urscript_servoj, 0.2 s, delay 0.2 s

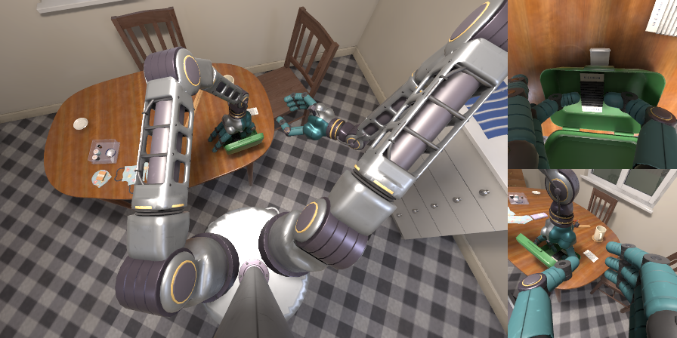R joints 42 39 -8 130 100 59 -113, 594 -317 283, 75 52 -40, 64 -73 25, 59, tips 0 -45 232, 37 42 234, 0 42 234, -37 43 234. L joints -18 78 -2 81 139 -36 -28, 671 -73 14, -1 10 -100, 14 -99 -10, 49, tips 0 39 208, 37 -146 221, 0 -39 213, -37 -145 222. Torso joints 229. Camera 32 -18 1155, 35 -9 -93, -24 -97 0
servoj([0.7314, 0.6860, -0.1471, 2.2755, 1.7389, 1.0313, -1.9638]) # right
rq_move(180) # right
set_thumb([0.000, -0.045, 0.232]) # right
set_index([0.037, 0.042, 0.234]) # right
set_middle([0.000, 0.042, 0.234]) # right
set_ring([-0.037, 0.043, 0.234]) # right
servoj([-0.3134, 1.3682, -0.0264, 1.4217, 2.4279, -0.6296, -0.4836]) # left
rq_move(193) # left
set_thumb([0.000, 0.039, 0.208]) # left
set_index([0.037, -0.146, 0.221]) # left
set_middle([0.000, -0.039, 0.213]) # left
set_ring([-0.037, -0.145, 0.222]) # left
set_torso([0.229])

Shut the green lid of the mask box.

servoj([0.5636, 0.5759, -0.1827, 2.2598, 1.5445, 0.7803, -1.8150]) # right
set_index([0.037, 0.043, 0.234]) # right
set_middle([0.000, 0.043, 0.234]) # right
servoj([-0.3215, 1.2987, -0.0111, 1.4658, 2.4341, -0.6611, -0.4828]) # left
rq_move(190) # left
set_thumb([0.000, 0.040, 0.210]) # left
set_index([0.037, -0.162, 0.209]) # left
set_middle([0.000, -0.039, 0.214]) # left
set_ring([-0.037, -0.160, 0.210]) # left
